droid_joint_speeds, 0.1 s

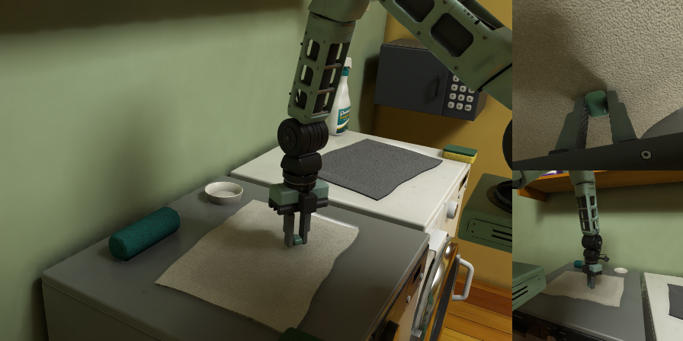R joints 6 48 -3 120 12 13 14, 627 -179 878, -2 1 -100, -55 -84 0, 23. Torso joints 778. Camera 234 676 1400, 47 -80 -37, -85 -52 5

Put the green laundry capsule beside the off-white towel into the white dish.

[-0.02, -0.09, -0.02, 0.03, -0.01, 0.06, 0.01, 0.81, 0.000]
